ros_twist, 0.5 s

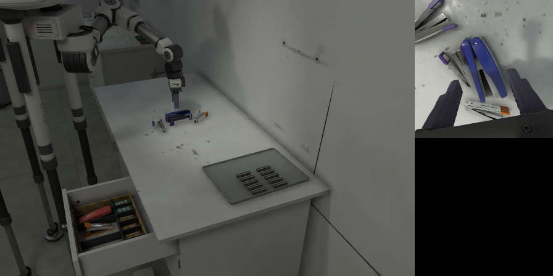R 558 193 223, 0 1 -100, -29 96 0, 59. Base. Camera 843 -1331 942, -8 86 -50, 100 9 0

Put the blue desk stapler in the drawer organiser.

twist: {linear: {x: -0.002, y: 0.001, z: -0.079}, angular: {x: 0.00, y: 0.02, z: 0.02}}
gripper: {position: 0.059}
cmd_vel: {linear: {x: 0.000, y: 0.000}, angular: {z: 0.000}}
